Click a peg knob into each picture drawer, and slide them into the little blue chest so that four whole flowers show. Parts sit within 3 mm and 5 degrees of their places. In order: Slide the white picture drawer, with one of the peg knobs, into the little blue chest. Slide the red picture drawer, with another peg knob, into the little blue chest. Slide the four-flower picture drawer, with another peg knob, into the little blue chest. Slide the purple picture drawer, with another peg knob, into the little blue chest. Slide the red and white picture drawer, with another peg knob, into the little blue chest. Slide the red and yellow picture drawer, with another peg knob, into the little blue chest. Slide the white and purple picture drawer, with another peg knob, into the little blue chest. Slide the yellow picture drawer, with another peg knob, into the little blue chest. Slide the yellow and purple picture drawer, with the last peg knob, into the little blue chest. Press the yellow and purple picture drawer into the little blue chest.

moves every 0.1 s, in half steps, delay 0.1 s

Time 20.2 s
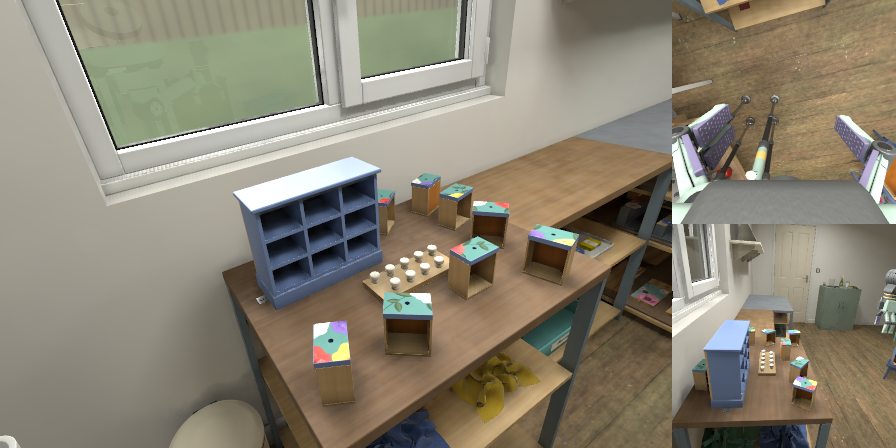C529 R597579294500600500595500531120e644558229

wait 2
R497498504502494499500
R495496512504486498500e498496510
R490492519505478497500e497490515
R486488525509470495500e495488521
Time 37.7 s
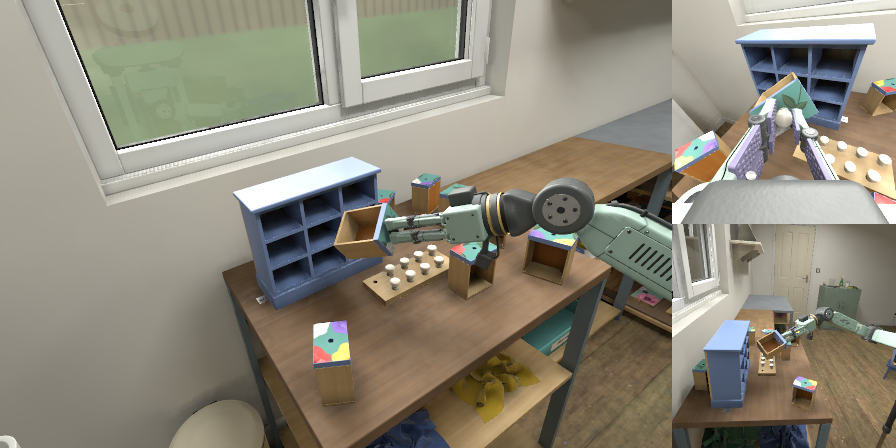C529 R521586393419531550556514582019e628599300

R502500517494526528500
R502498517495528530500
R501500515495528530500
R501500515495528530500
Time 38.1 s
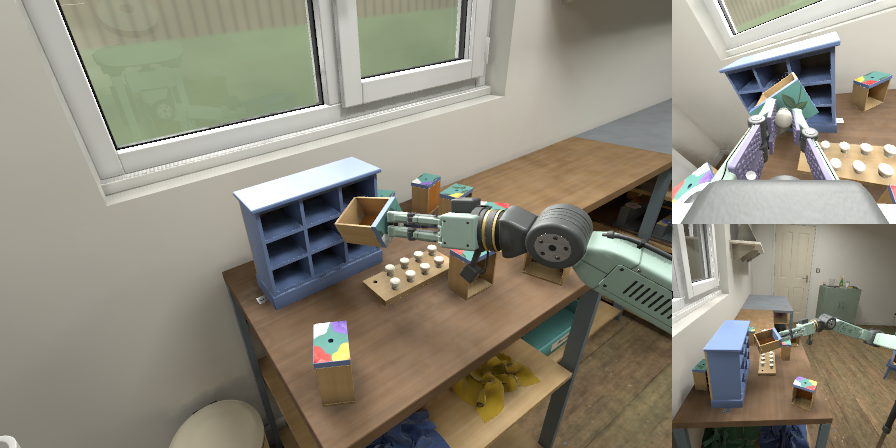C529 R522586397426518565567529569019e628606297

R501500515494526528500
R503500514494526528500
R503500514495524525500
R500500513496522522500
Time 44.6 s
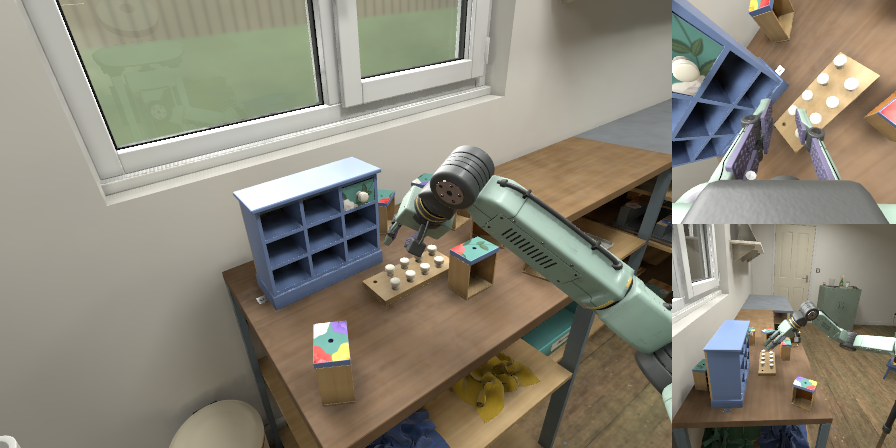C529 R525604412475577559587544479030e599605328

R511526503464508488500
R511526503462510489500e466456530
R510524502464510488500e464448531
R508522502463508486500e467436527
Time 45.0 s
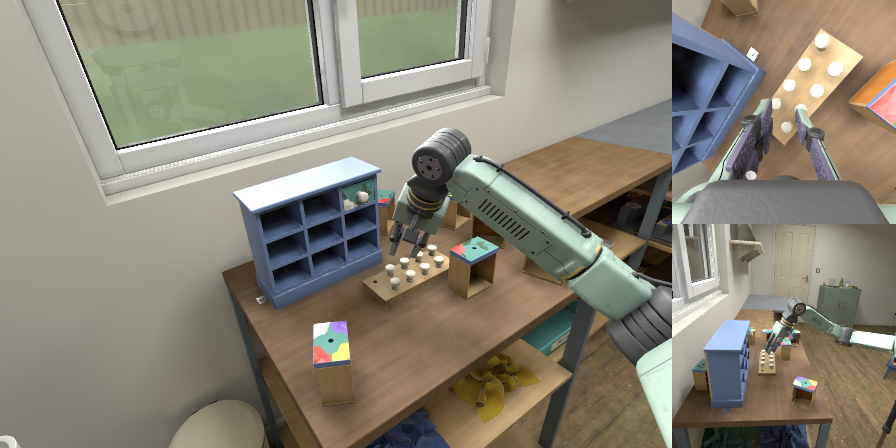C529 R527610412486592537589528464030e592597335

R507520501463508486500e466426525
R507516501464508488500e462426523
R507514501470508491500
R505510502476506493500
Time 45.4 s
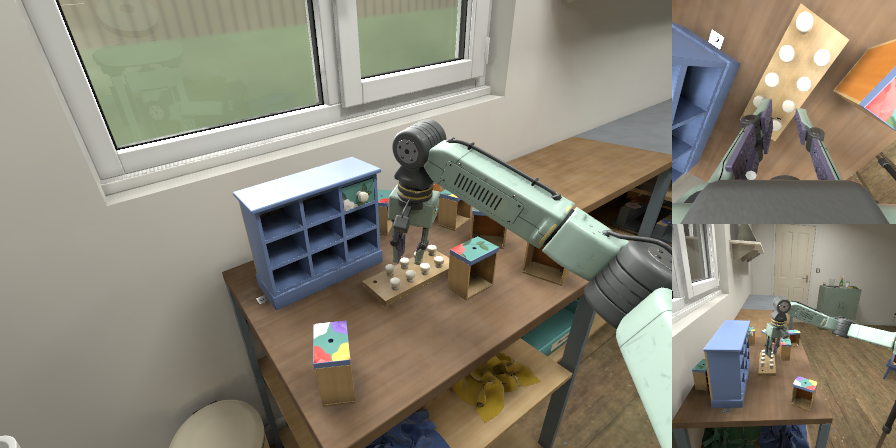C529 R528614412496599511588508453030e585583340

hold
hold
Re508474498
Re507472496
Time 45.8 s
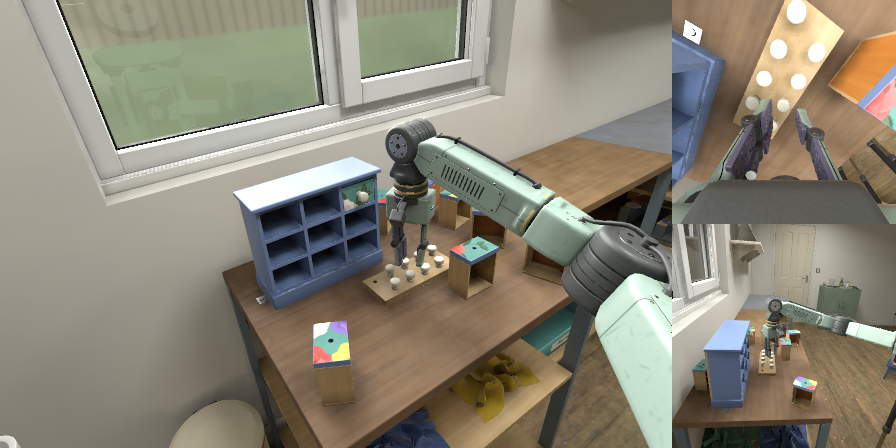C529 R529615413500600500587500451030e579580342

Re505476497
Re504480500
Re504480500
R500502500
R500514500e504496500
R500526500499500498500e506494499
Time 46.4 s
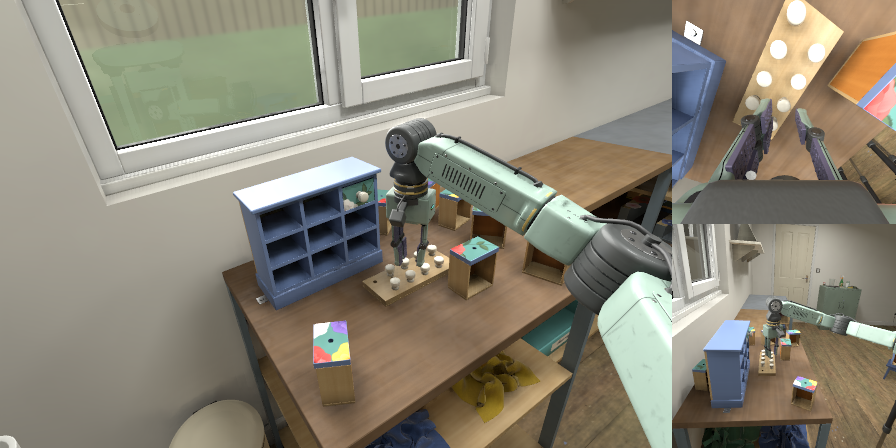C529 R529616413500600500587500451030e580579342

R501536502e506500499
R500540500
R502536499
R500528500
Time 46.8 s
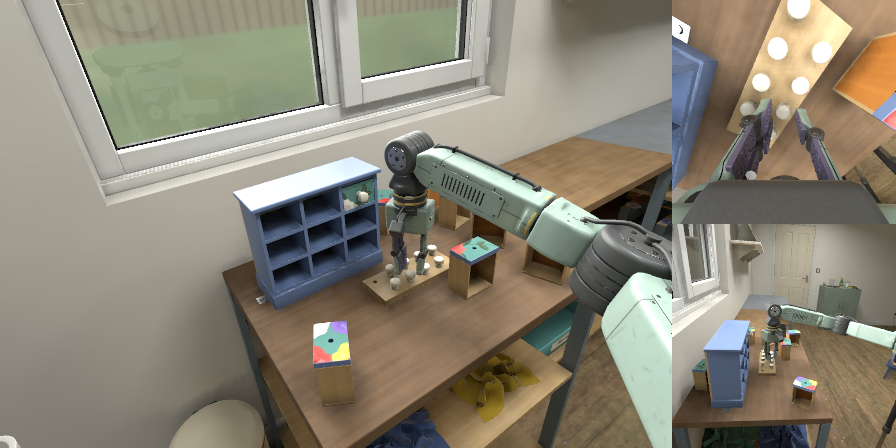C529 R529622413501600500587499451030e581580341

R500518500
R500510500
hold
hold
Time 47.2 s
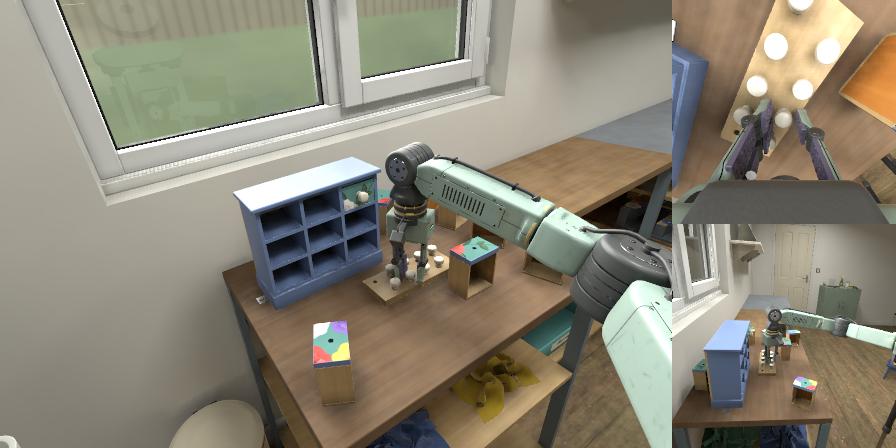C529 R529626413501600500587499451030e581582341

R500500500500500500470
hold
hold
hold
hold
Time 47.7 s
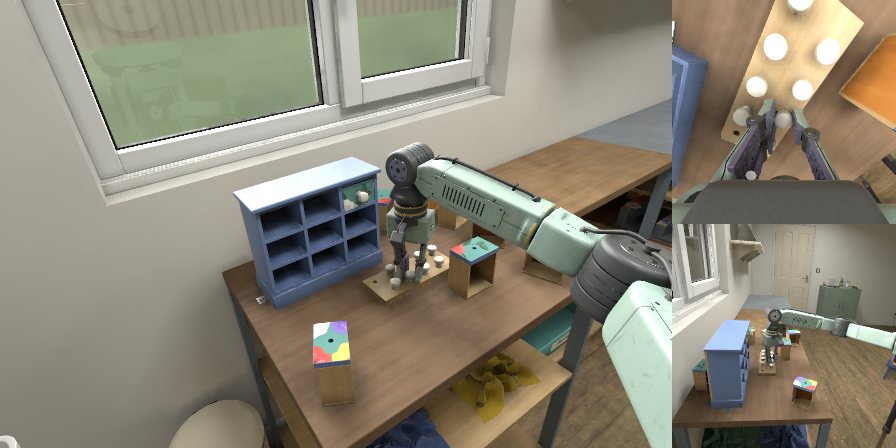C529 R529626413501600500587500451020e581582341

hold
hold
hold
hold
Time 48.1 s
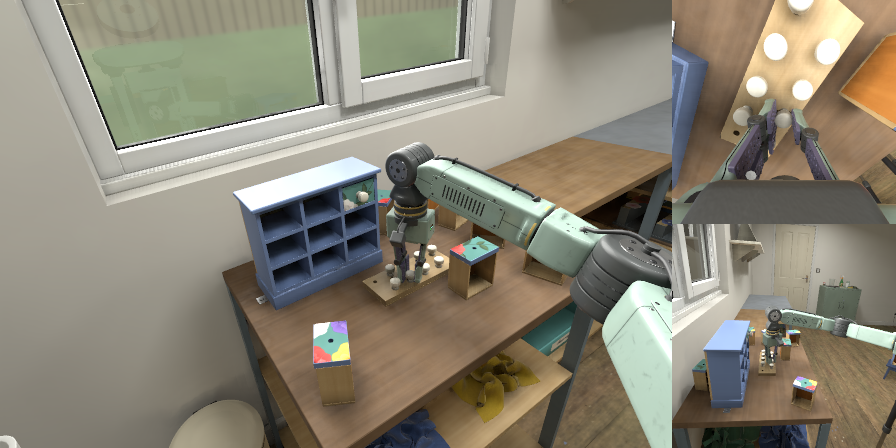C529 R529626413501600500587499451019e581582341

hold
R500492500
R500482500
R499466498
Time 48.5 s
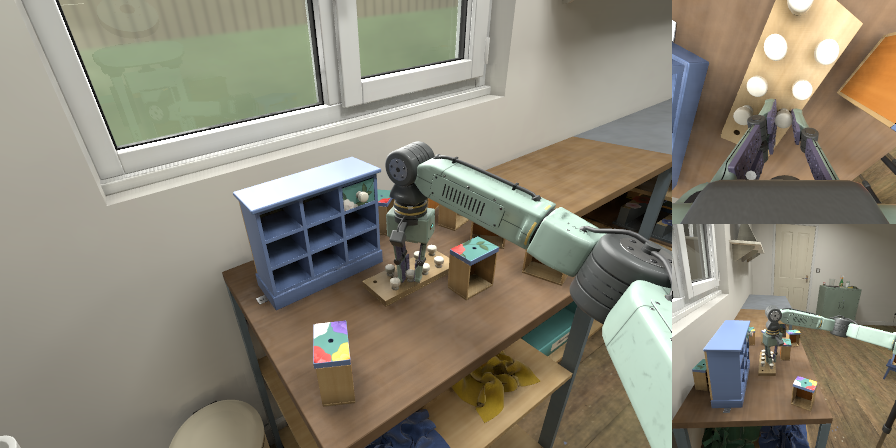C529 R529625413501600500587499451019e581582341

R502450499
R520428499e511450494
R542416498e525428487
R565410495e537418480
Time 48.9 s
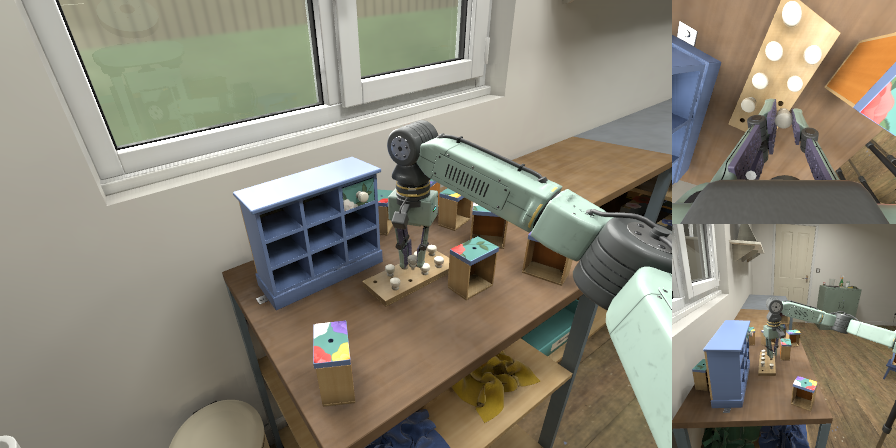C529 R532614412501600500587499451019e581577341

R579418492e546430471
R593434487e555436464
R595452483498500501500e555454464
R586472483e552478465
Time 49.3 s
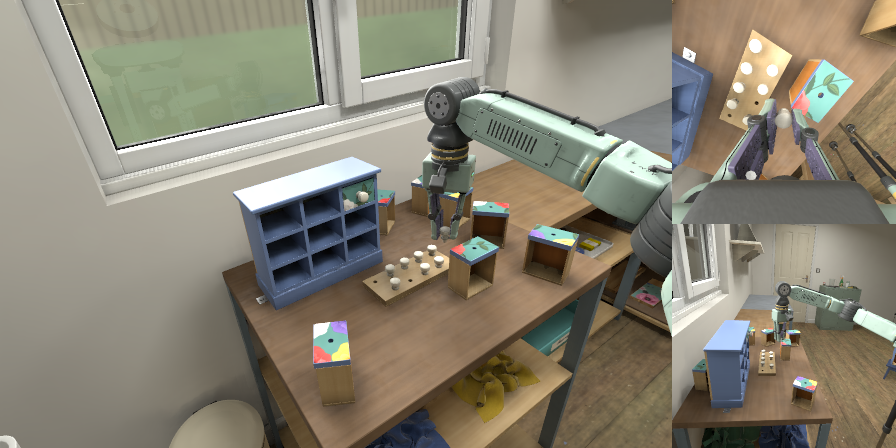C529 R549598410501600501587500451019e591561336

R569486486
R541494492
R514498497
hold
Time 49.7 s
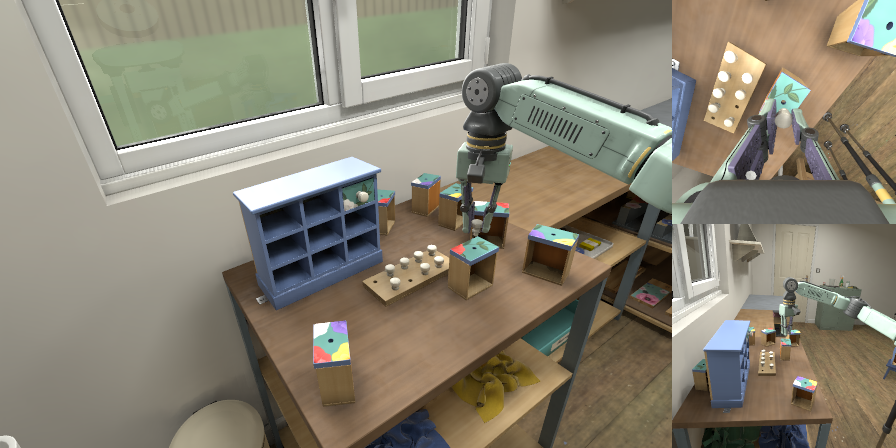C529 R561595408500600500587500451019e600559330

hold
R500512500500502500500
R500524500
R501530502
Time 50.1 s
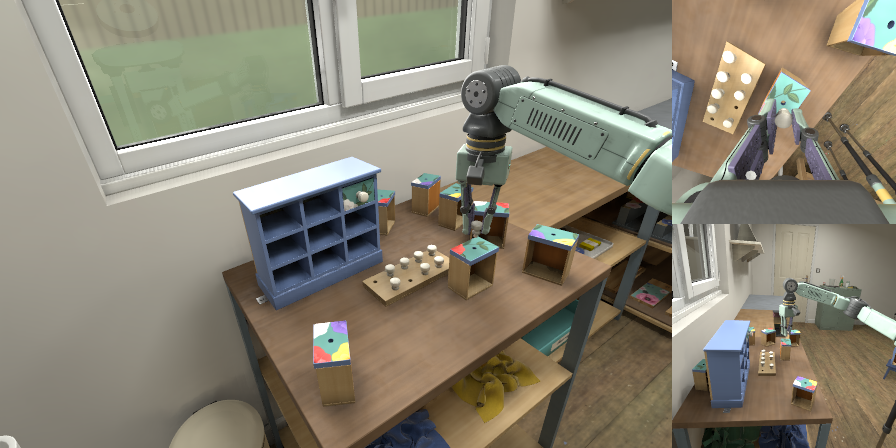C529 R561597408500600500587500450019e600559330

R499528503
R500526500
R500522500
R500520500
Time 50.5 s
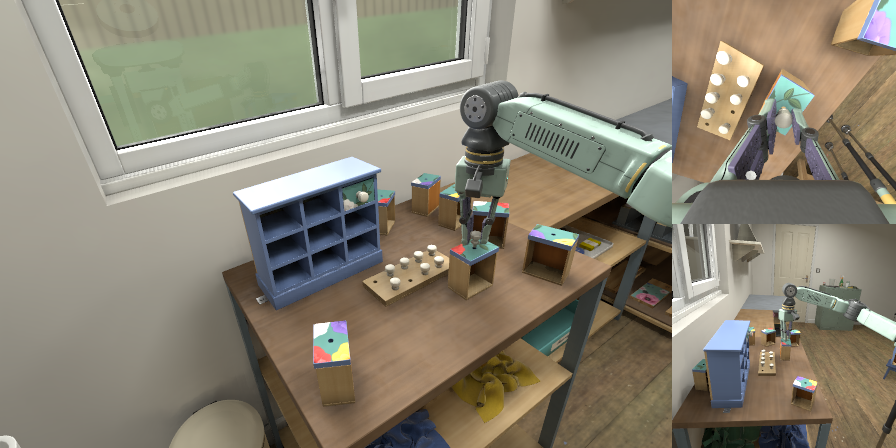C529 R561603408500600500587500450019e601562330

R500518500
R500516500
R500514500
hold
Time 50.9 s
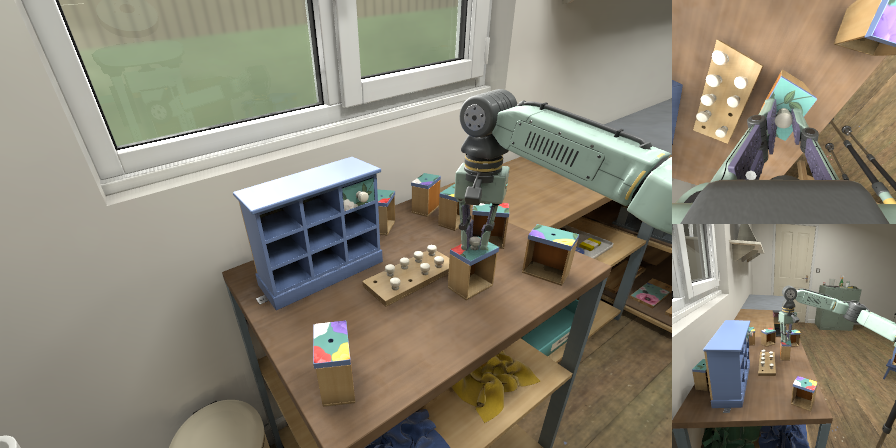C529 R560605408500600500587500450019e602564330

hold
R500506500e501492497
R500498500e499488498
R500488500500500500500e499492498
